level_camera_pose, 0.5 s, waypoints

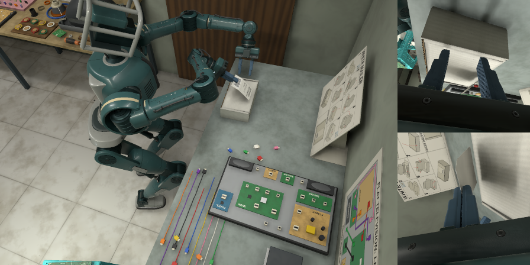R 94 1006 996, 83 50 -25, -48 87 14, 0. L 151 1061 1103, -13 83 -54, 97 -1 -24, 40. Base. Camera 1876, -6 81 58, 100 7 0
R524751499583550475452587514000 L538765526487583446597499476040 B500500500

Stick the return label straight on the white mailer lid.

R523751499583550474452587514000 L538772525484585449595500470040
